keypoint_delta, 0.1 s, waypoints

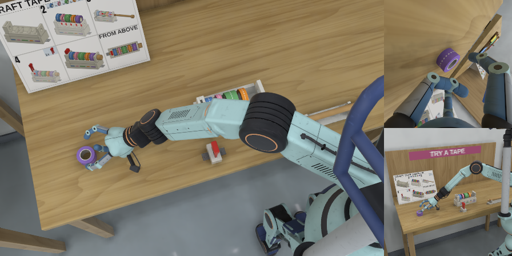R -286 1148 337, -78 62 -10, -61 -79 -9, 73, tips 0 28 103, 46 26 147, -45 27 147. Base. Camera 1189, 1 94 34, 100 -1 0

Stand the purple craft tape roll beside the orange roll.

R486536498503504500497496500t500500499i500500500m500500500 B500499500
